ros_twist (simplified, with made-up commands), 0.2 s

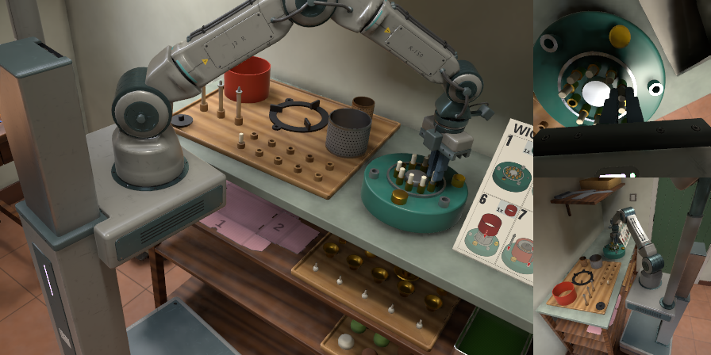R 517 -433 118, 0 0 -100, -36 -93 0, 9. Base. Camera -450 -823 786, 59 55 -59, 71 -71 4

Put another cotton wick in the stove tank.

twist: {linear: {x: 0.000, y: 0.000, z: -0.024}, angular: {x: 0.00, y: 0.00, z: 0.00}}
gripper: {position: 0.007}
cmd_vel: {linear: {x: 0.000, y: 0.000}, angular: {z: 0.00}}
